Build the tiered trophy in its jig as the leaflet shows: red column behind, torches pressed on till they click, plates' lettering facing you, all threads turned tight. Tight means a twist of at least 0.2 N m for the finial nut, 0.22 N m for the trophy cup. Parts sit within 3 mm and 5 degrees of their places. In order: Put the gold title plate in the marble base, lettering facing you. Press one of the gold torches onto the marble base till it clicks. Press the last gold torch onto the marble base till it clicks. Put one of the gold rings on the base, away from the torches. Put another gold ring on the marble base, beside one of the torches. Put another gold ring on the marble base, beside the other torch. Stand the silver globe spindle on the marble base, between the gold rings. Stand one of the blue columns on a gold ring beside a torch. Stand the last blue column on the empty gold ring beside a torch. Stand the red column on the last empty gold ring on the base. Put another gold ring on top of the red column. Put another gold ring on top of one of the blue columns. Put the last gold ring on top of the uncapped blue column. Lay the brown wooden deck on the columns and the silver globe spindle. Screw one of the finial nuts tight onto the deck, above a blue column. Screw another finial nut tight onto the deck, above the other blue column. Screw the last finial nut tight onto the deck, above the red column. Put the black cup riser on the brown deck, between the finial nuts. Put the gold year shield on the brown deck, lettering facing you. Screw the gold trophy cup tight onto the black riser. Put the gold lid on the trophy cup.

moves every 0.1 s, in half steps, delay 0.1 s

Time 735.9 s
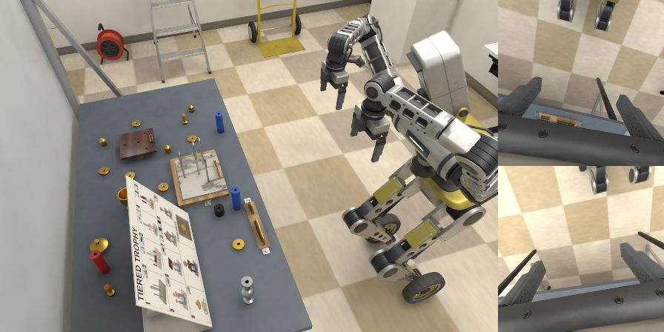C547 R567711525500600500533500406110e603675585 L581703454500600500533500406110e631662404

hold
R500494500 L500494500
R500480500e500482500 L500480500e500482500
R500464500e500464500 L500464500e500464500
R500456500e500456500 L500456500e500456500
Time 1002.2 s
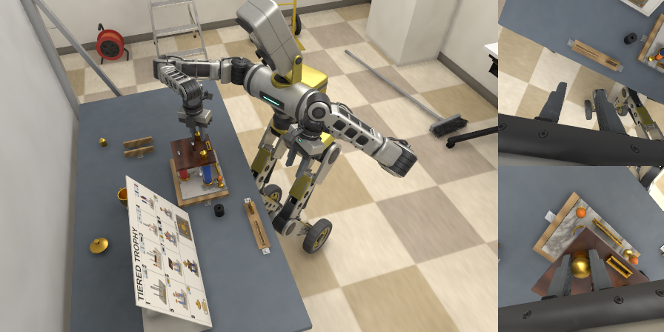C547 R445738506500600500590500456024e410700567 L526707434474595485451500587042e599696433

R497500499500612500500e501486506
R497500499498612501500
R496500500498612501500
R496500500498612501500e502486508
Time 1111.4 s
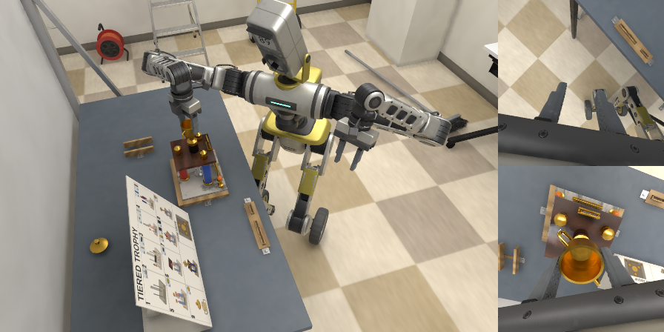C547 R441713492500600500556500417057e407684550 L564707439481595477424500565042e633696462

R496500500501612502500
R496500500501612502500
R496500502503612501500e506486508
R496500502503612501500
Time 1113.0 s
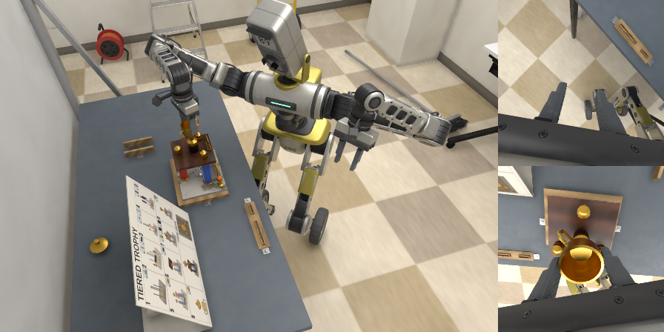C547 R441713491500600500452500588057e412673556 L564707439481595477424500565042e633696462

R498500501502612499500e501496502
R498500501500612500500e497504499
R498500501500608500500
R498500501500598500500
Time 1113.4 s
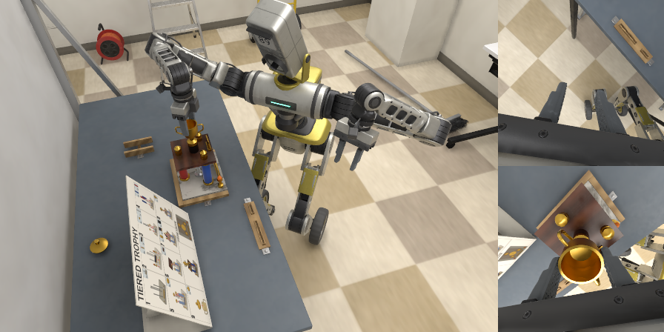C547 R441713492500600500533500594057e412672556 L564707439481595477424500565042e633695462

R498500501500560500500
R498500501500522500500
hold
hold
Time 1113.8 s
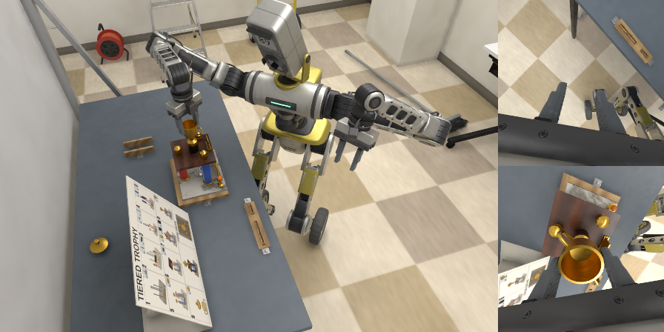C547 R441713492500600500565500576057e413671557 L564707439481595477424500565042e633696462

R498500501500500500540
R498500501500500500540
R500500500500498500535
hold
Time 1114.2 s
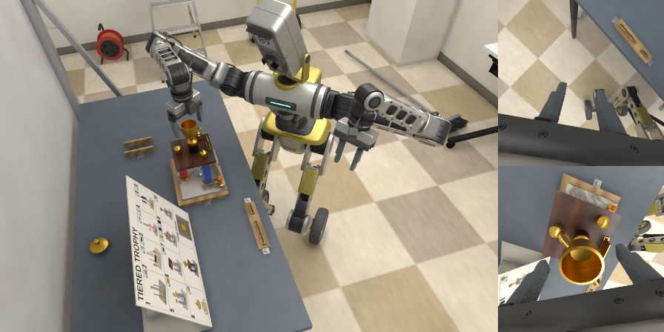C547 R441713492500600500565500576110e413671557 L564707439481595477424500565042e633696462

R500500500500492500500
R500500500500458500500
R500500500500418500500
R500500500502396499500e492514493
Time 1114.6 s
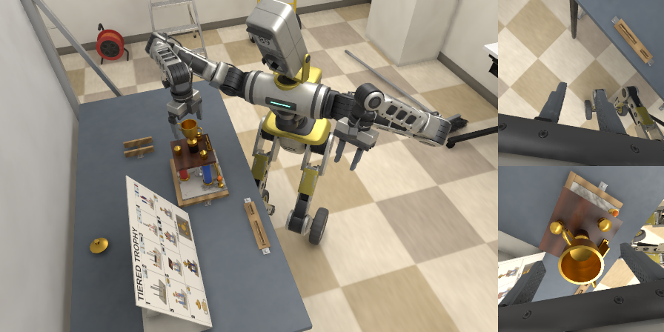C547 R441713492500600500546500589110e413671557 L564707439481595477424500565042e633696462

R500500500500392500500
R500500500500390500500
R500502500500390500500e492514493
R499500498499390498500
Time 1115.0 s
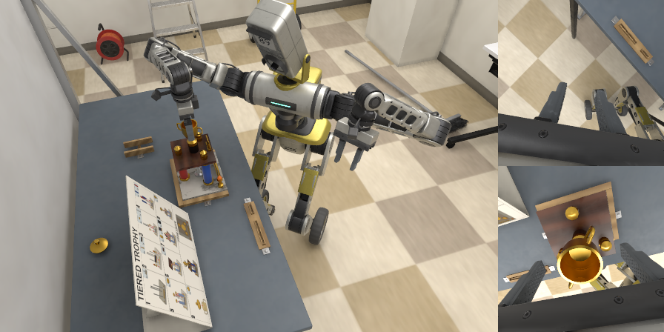C547 R441713492500600500457500590110e410676555 L564707439481595477424500565042e633696462

R500500500500390500500
R500500500500390500500e494512492
R500500500500390500500
R500500500500390500500
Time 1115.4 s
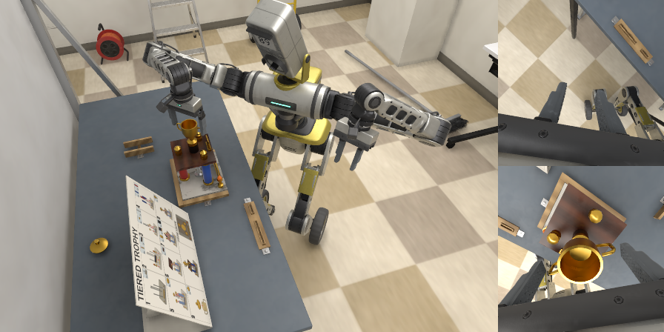C547 R441713492500600500407500538110e409678553 L564707439481595477424500565042e633696462

R500500500500390500500e496510495
R500500500499390498500
R500500500499390498500
R500500500500390500500e497510493
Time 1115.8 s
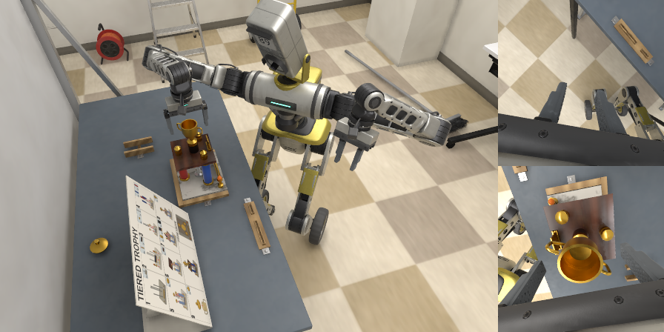C547 R441713492500600500415500448110e407682551 L564707439481595477424500565042e633696462

R500500500500390500500
R500500500500390500500
R500502500500390500500e497510493
R500500500500390500500
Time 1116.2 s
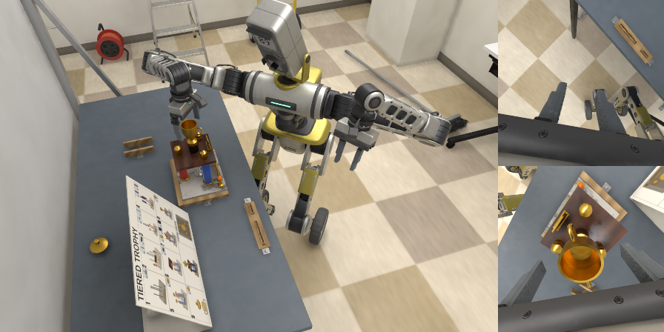C547 R441713492500600500482500402110e407684550 L564707439481595477424500565042e633696462

R500500500500390500500
R500500500502390499500e497510493
R500500500500390500500
R500500500500390500500e501496502
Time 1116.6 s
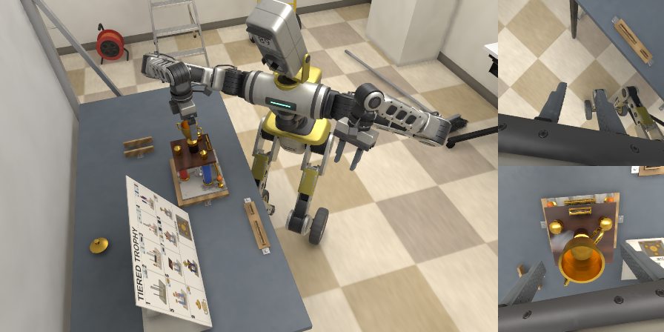C547 R441713492500600501552500415110e406686548 L564707439481595477424500565042e633696462

R500500500500390500500
R500498500500390500500
R500500500500392500500e497510495
R500502500500394500500
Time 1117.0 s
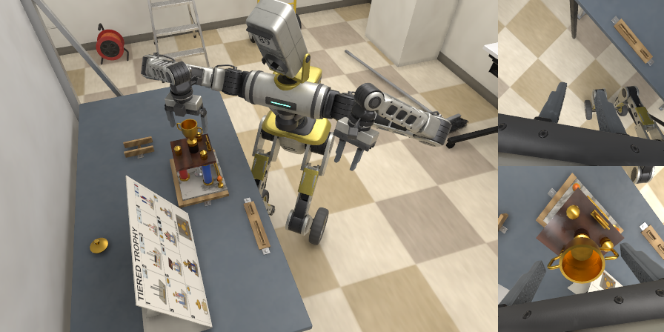C547 R441713492500600500598500481110e406687548 L564707439481595477424500565042e633695462

R500500500500402500500
R500500500502440499500
R500500500502480499500
hold
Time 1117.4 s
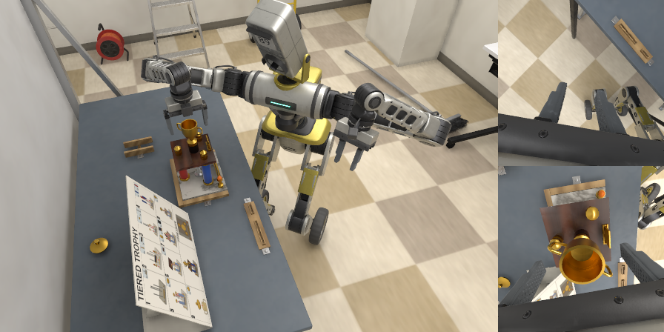C547 R441713492500600501593499537110e405689546 L564707439481595477424500565042e633696462

R500500500500500500460
R500500500500500500460
R500500500500500500460
R500500500500500500460
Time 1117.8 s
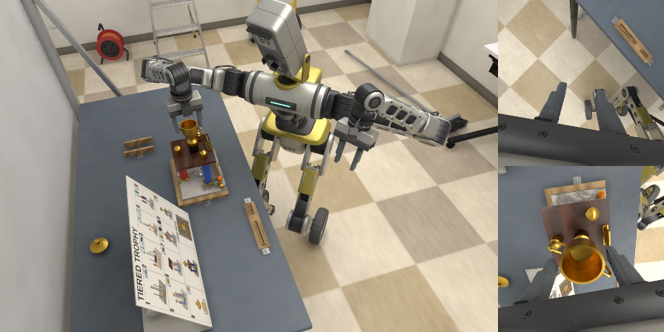C547 R441713492500600501593499538061e405689546 L564707439481595477424500565042e633696462

R500500500500500500460
R497500499500502500490
R497500499498508501490e501494506
R497500499498544501490e502492508
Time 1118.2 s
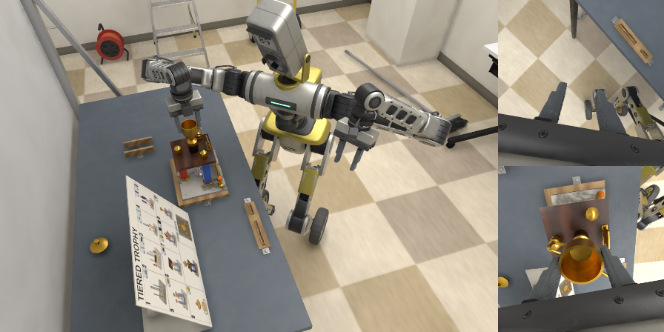C547 R441713492500600501593499537057e405689546 L564707439481595477424500565042e633696462

R497500499500584500500
R497500499501604502500e503488507
R497500499501610502500
R497500499501612502500
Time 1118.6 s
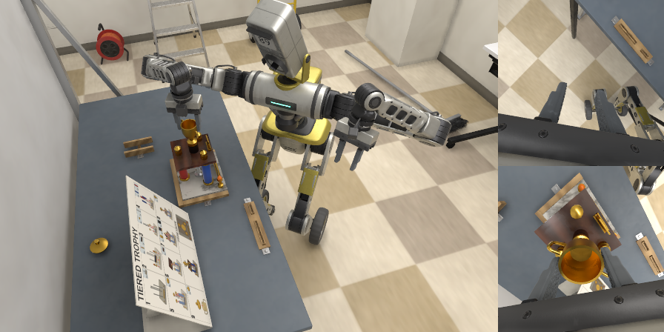C547 R441713492501600500594499467057e406687548 L564707439481595477424500565042e633696462

R497500499501612502500e504484509
R496500500501612502500
R496500500501612502500
R496500500503612501500
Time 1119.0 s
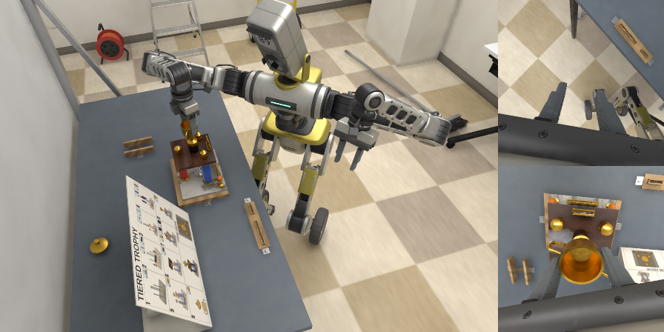C547 R441713492501600500539499408057e407684550 L564707439481595477424500565042e633696462

R496500500503612501500e505484506
R496500500503612501500
R496500502503614501500
R496500502503614501500e507484505
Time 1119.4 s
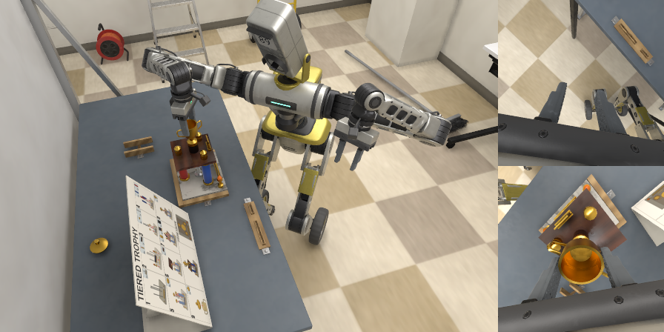C547 R441713491501600499457500410057e407682551 L564707439481595477424500565042e633695462

R496500502503612501500
R496500502503612501500
R496500502504612500500e508482507
R497500504504612498500
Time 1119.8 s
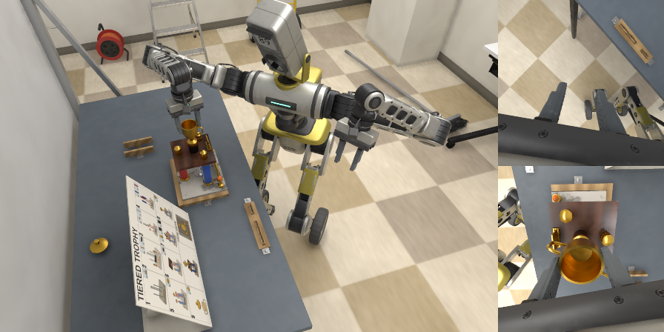C547 R441713491500600499408500462057e408680552 L564707439481595477424500565042e633695462

R497500504502612499500
R497500504502612499500
R497500504502612499500e509484509
R499500503502612499500
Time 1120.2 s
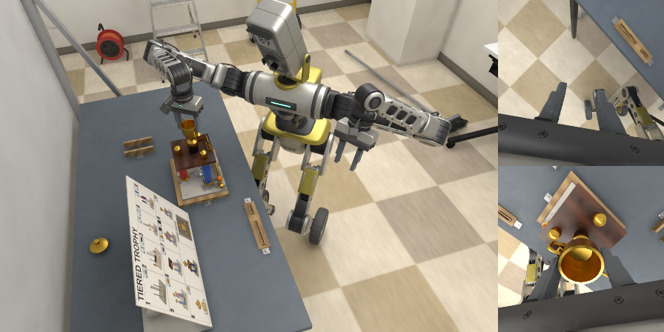C547 R441713491500600500410500543057e410677554 L564707439481595477424500565042e633696462

R499500503502612499500
R499500503502612499500e509484509
R499500503502610499500
R499500503500610500500e503494505
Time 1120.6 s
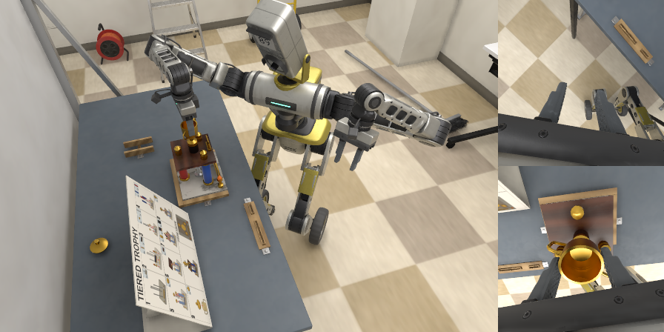C547 R441713492500600500481500598057e412672556 L564707439481595477424500565042e633696462

R499500503500610500500
R500500500500608500500
R500500500500598500500
R500500500500560500500
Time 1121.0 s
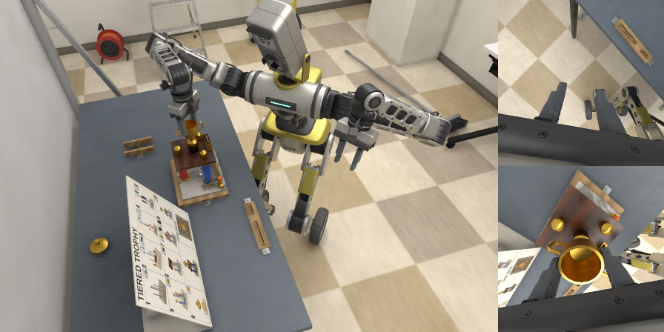C547 R441713492500600500550500587057e413671557 L564707439481595477424500565042e633696462

R500500500500522500500
hold
hold
R500500500500500500540
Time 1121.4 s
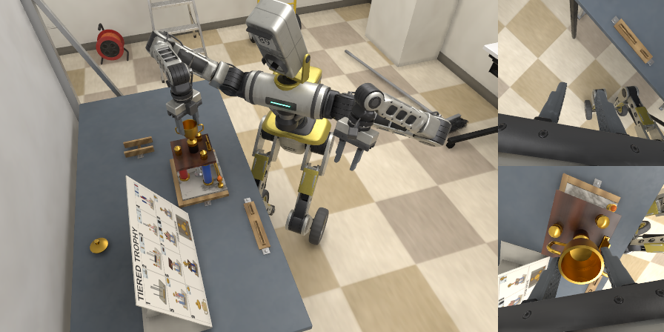C547 R441713492500600500565500576057e413670557 L564707439481595477424500565042e633696462

R500500500500500500540
R500500500500498500538
hold
R498502501500500500500
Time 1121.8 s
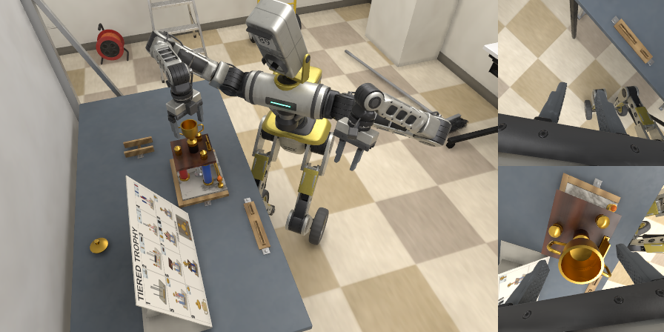C547 R441713492500600500564500576110e413670557 L564707439481595477424500565042e633696462

hold
R500500500500496500500
R502500499500478500500
R500500500500454500500
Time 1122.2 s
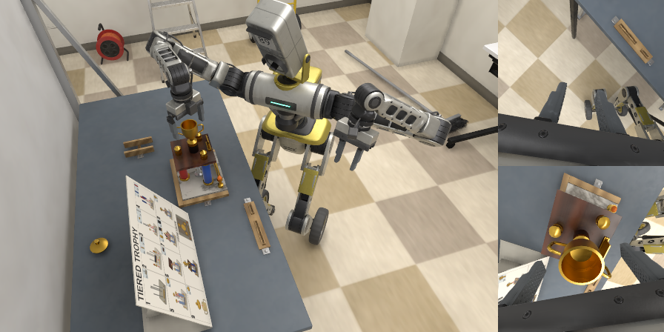C547 R441714492500600500562500578110e413670557 L564707439481595477424500565042e633696462

R500500500500426500500e494508496
R500500500500404500500
R500500500500396500500
R500500500500394500500
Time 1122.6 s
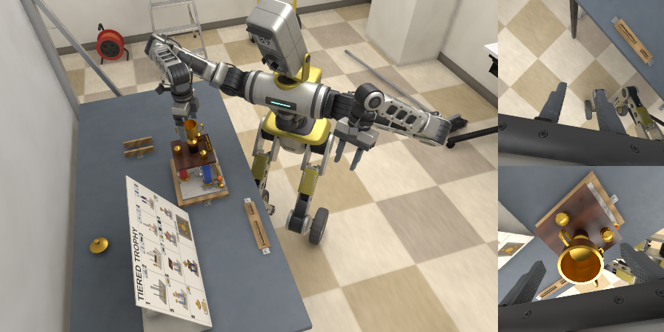C547 R441714492500600500497500600110e411674556 L564707439481595477424500565042e633695462

R500500500499394498500e495512494
R500500500500394500500
R499500498500394500500
R500500500500392500500
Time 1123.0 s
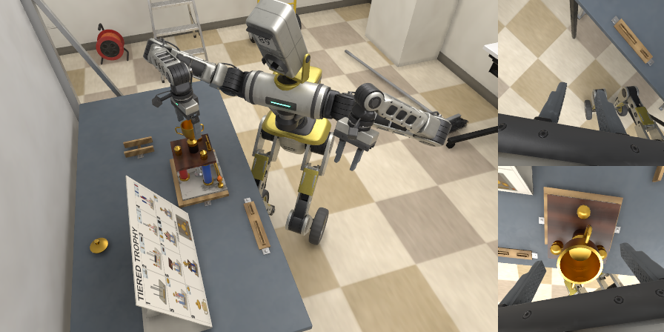C547 R441713492500600500433500574110e410676555 L564707439481595477424500565042e633696462

R500500500500392500500e495512494
R500500500500394500500
R500500500500394500500
R500500500501394497500e496510495
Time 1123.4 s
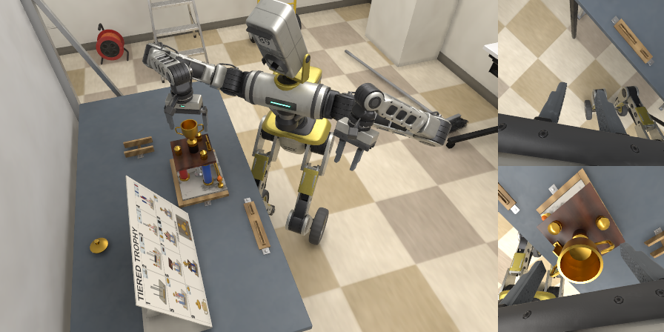C547 R441713492500600500400500502110e409679553 L564707439481595477424500565042e633696462

R500500500501394497500
R500500500500394500500
R500500500500394500500
R500500500500394500500e496510495
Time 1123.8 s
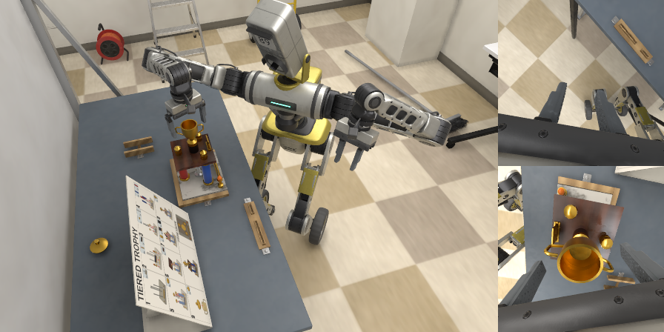C547 R441713492500600501437501422110e407683550 L564707439481595477424500565042e633696462

R500500500499394498500
R500500500499392498500
R500500500500392500500e497508495
R500500500500394500500
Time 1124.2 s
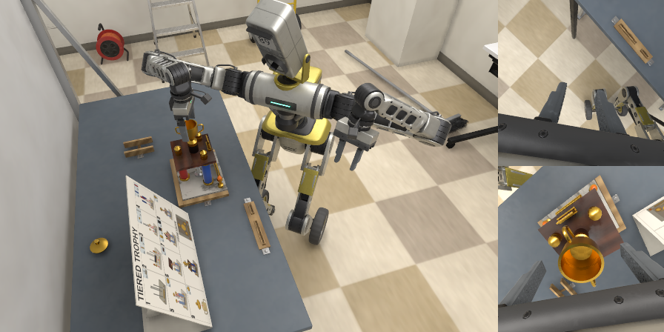C547 R441713492501600500503500400110e406685550 L564707439481595477424500565042e633696462

R500500500500394500500
R500502500500398500500e497508495
R500500500500416500500
R500500500500440500500e500500500
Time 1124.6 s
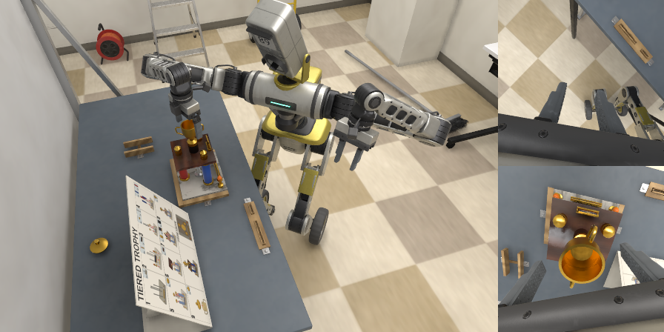C547 R441713492500600500576500435110e406687548 L564707439481595477424500565042e633695462

R500500500500468500500
hold
R500500500
R500500500500500500460
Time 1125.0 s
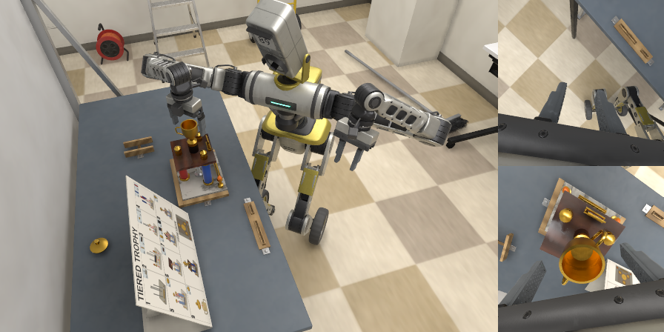C547 R441713492500600500585500447110e406686548 L564707439481595477424500565042e633696462

R500500500500500500460
R500500500500500500460
R500500500500500500460
R500500500500500500460
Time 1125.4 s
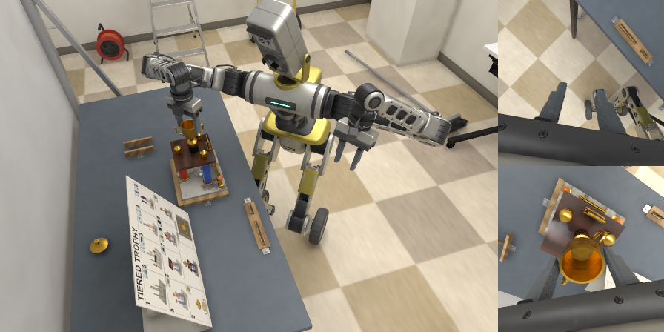C547 R441713492500600500585500447057e406686548 L564707439481595477424500565042e633696462

R498500501500500500490
R498500501500504500490
R498500501500524500490
R498500501500548500500
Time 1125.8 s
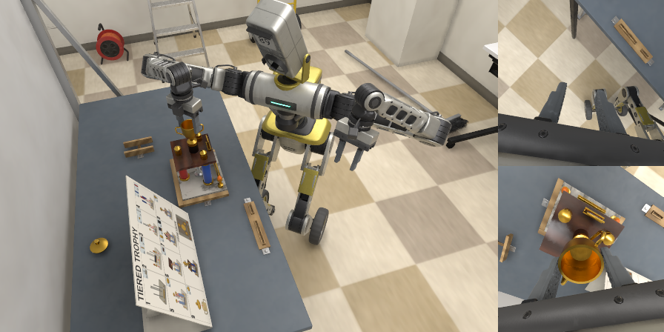C547 R441713492500600500581500441057e406686548 L564707439481595477424500565042e633696462

R498500501500574500500e503488507
R498500501500596500500
R498500501500606500500
R498500501500608500500e505488506
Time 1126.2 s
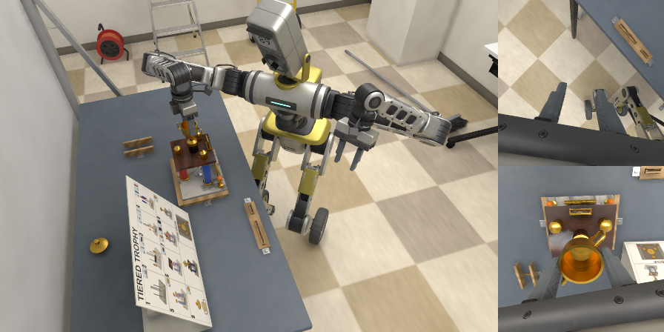C547 R441713492500600500528500404057e406684550 L564707439481595477424500565042e633695462

R498500501502608499500
R498500501502608499500
R498500501503608501500e504486509
R498500501503608501500
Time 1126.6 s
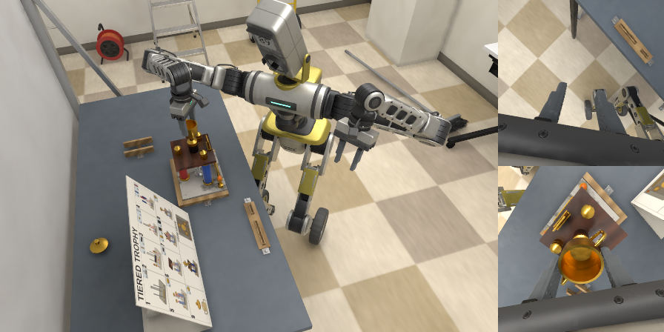C547 R441713492500600500459500409057e407683551 L564707439481595477424500565042e633696462

R498500501502610499500
R498500501502608499500e506486508
R498500501502608499500
R498500501502608499500
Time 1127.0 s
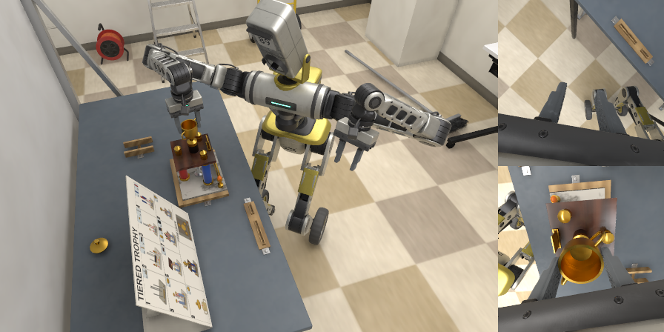C547 R441714492500600500406500467057e408680552 L564707439481595477424500565042e633696462

R498500501502608499500e505486506
R498500501502608499500
R498500501502608499500
R498500501502608499500e509484509
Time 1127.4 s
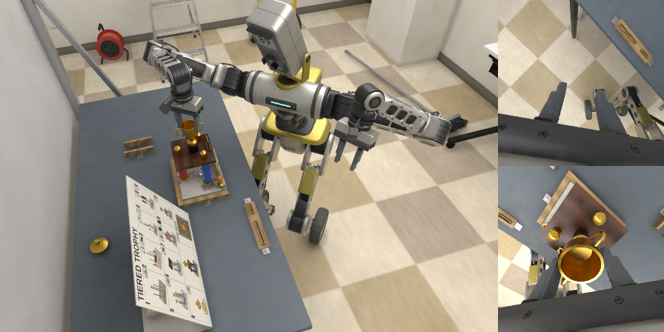C547 R441714492500600500416500554057e410677554 L564707439481595477424500565042e633695462

R498502501502608499500
R498502501502608499500
R498502501502608499500e509482509
R498502501500608500500
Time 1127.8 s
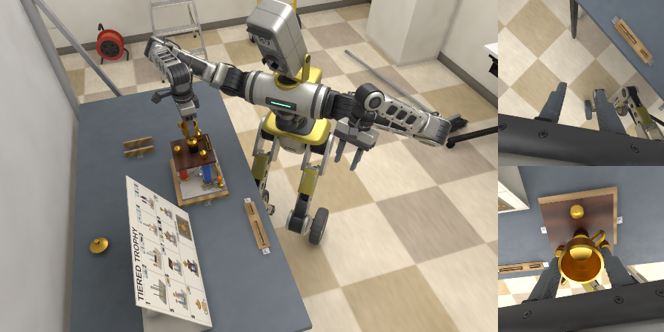C547 R441714492500600500482500598057e412673556 L564707439481595477424500565042e633695462

R498502501500606500500e504494503
R498502501502602499500
R498502501502584499500
R498500501502562499500
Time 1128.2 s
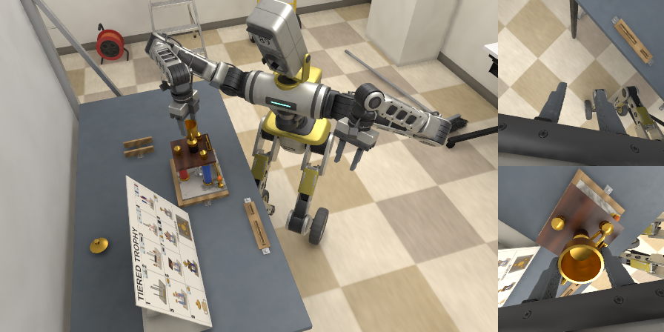C547 R441714492500600500553500585057e413671557 L564707439481595477424500565042e633695462

R498500501502534499500
hold
hold
R498500501502500499540
